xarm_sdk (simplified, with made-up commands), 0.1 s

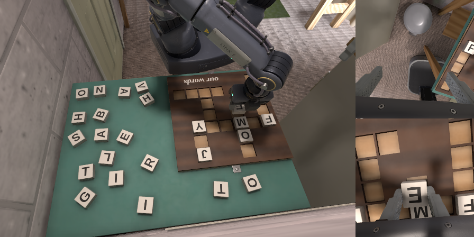R 451 -100 64, -20 6 -98, 31 95 -1, 41. L 501 201 244, 0 0 -100, 0 -100 0, 110. Base. Camera 697 -434 615, -44 20 -88, 38 92 1
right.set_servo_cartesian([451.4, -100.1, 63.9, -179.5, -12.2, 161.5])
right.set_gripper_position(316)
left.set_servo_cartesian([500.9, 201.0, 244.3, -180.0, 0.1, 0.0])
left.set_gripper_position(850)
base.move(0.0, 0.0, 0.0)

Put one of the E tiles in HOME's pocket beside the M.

right.set_servo_cartesian([450.0, -93.3, 49.2, -180.2, -12.3, 164.2])
right.set_gripper_position(255)
left.set_servo_cartesian([500.8, 200.6, 244.4, -180.0, 0.1, 0.0])
base.move(0.0, 0.1, 0.0)
